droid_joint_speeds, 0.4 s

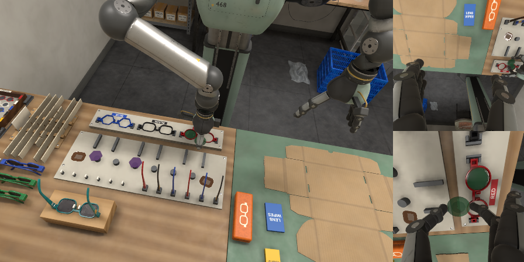R joints 87 16 -115 104 -66 -9 -2, 433 -47 49, 1 0 -100, -100 2 -1, 42, tips 0 -31 145, 23 94 136, 0 29 147, -23 91 138. L joints 137 46 -131 113 -75 27 -121, 486 291 326, 0 0 -100, 0 -100 0, 126, tips 0 76 145, 23 -74 147, 0 -74 147, -23 -74 147. Torso joints 781. Base. Camera 991 -34 815, -61 -4 -79, -16 98 8

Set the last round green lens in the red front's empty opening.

[-0.12, -0.16, 0.02, 0.14, -0.05, -0.17, 0.29, 0.78, 0.000, 0.000, 0.000, 0.000, 0.000, 0.000, 0.000, 0.000, 0.000, 0.000, -0.004, 0.002, -0.01, 0.00, 0.00, 0.00, 0.01, -0.01, 0.00, 0.00, 0.000, 0.000, 0.000, 0.000, 0.000, 0.000, 0.000, 0.000, 0.000, 0.000, 0.000, 0.000, 0.003, 0.000, 0.000, 0.000]
